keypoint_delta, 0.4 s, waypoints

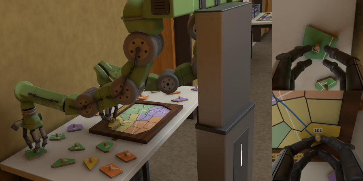R -189 609 1379, 0 100 1, -48 1 -88, 6, tips 18 -9 146, 18 13 146, -18 6 146, -18 -6 146. L -499 621 1189, 0 100 0, -78 0 62, 25, tips 18 20 146, 18 -20 146, -18 -20 146, -18 20 146. Base. Camera 657, -3 32 95, 100 10 0

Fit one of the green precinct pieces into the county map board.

R500508500497500494503500506t500506498i500492497m500492496r500508496 L500512501509500491491500505t500494500i500506500m500506500r500494500 B500500500
